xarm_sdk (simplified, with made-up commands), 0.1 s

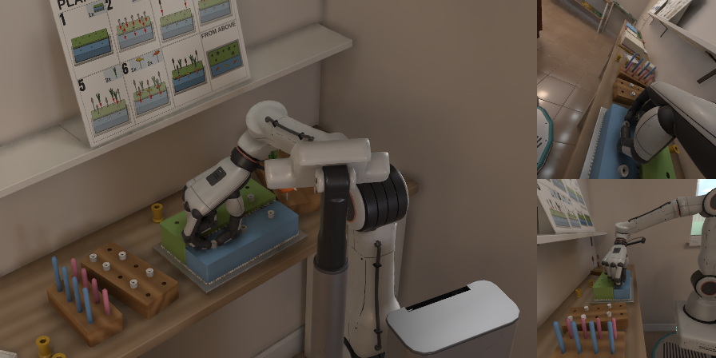R 457 145 65, -1 6 -100, -1 100 6, 2, tips 24 50 154, 26 82 157, 9 65 89, -15 61 79, -31 59 72. Base. Camera -924 670 1292, 74 -35 -58, -43 -90 0
arm.set_servo_cartesian([457.4, 144.9, 64.7, 176.8, -0.8, -179.1])
arm.set_gripper_position(10)
arm.move_thumb(24.3, 50.1, 154.2)
arm.move_index(25.6, 81.7, 156.6)
arm.move_middle(9.2, 64.5, 88.9)
arm.move_ring(-14.6, 60.8, 79.4)
arm.move_little(-31.1, 59.2, 72.1)
base.move(0.0, 0.0, 0.0)

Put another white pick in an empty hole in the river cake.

arm.set_servo_cartesian([457.5, 144.9, 64.6, 176.8, -0.8, -179.1])
arm.set_gripper_position(23)
arm.move_thumb(24.3, 48.1, 154.2)
arm.move_index(25.6, 83.7, 156.6)
arm.move_middle(9.2, 64.5, 88.8)
arm.move_ring(-15.0, 61.3, 79.0)
arm.move_little(-30.4, 59.1, 72.0)
base.move(0.1, -0.1, 0.0)
